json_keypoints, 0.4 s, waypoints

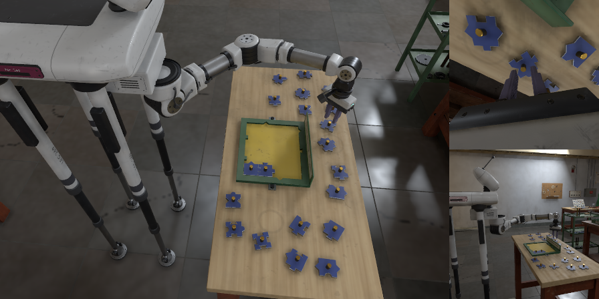R 834 120 50, 0 0 -100, -71 70 0, 26. Base. Camera 510 -759 916, -6 62 -78, 100 9 0
{"arm": {"points": [834.3, 120.1, 169.7, 850.5, 103.5, 49.8, 817.7, 135.6, 49.7]}, "base": [0.0, 0.0, 0.000]}

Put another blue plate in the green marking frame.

{"arm": {"points": [834.7, 118.9, 147.7, 851.4, 102.7, 27.7, 818.7, 134.9, 27.6]}, "base": [0.1, 0.0, 0.000]}
